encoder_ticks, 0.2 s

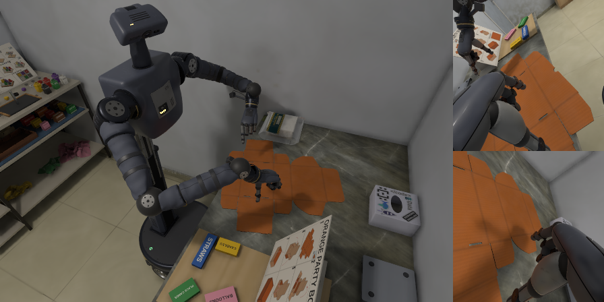R joints 51 29 -56 90 56 -57 -18, 611 -59 1035, 24 -2 -97, 47 88 10, 71, tips 15 -12 123, 15 105 124, 6 43 75, -10 40 66, -22 38 60. L joints 4 60 -13 121 91 -67 -49, 384 228 1033, 4 -12 -99, -22 97 -12, 72, tips 15 12 123, 15 -105 124, 6 -44 74, -10 -40 66, -22 -39 60. Torso joints 846. Base. Camera 794 -743 1875, -35 66 -67, 89 45 -3
2630,2377,1413,3075,2680,1404,1844,71,15,-12,123,15,105,124,6,43,75,-10,40,66,-22,38,60,2090,2727,1904,3423,3086,1283,1496,72,15,12,123,15,-105,124,6,-44,74,-10,-40,66,-22,-39,60,846,0,0,2048

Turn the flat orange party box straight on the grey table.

2639,2314,1405,2985,2584,1440,1891,55,15,0,124,15,93,125,6,43,74,-10,40,66,-21,38,60,2018,2712,1895,3414,3046,1337,1461,52,15,0,124,15,-87,121,6,-44,74,-10,-40,66,-21,-39,60,846,0,0,2048
